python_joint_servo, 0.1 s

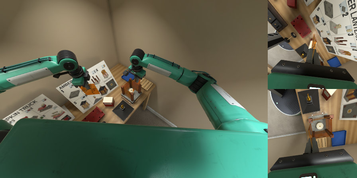R joints 64 15 -73 96 65 -102 110, 544 9 273, 0 -1 -100, 58 81 -1, 2. L joints 72 71 -78 129 82 -90 -22, 432 321 327, 0 0 -100, 98 17 0, 2. Torso joints 775. Base. Camera 126 6 802, 54 3 -84, 6 -100 0
right.servo_j([1.114, 0.265, -1.269, 1.673, 1.139, -1.780, 1.917])
right.gripper.move(0.002)
left.servo_j([1.254, 1.235, -1.363, 2.258, 1.426, -1.567, -0.385])
left.gripper.move(0.002)
torso.move(0.775)
base.move(0.000, 0.000, 0.000)

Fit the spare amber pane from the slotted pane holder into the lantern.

right.servo_j([1.106, 0.267, -1.269, 1.674, 1.135, -1.770, 1.915])
right.gripper.move(0.000)
left.gripper.move(0.000)
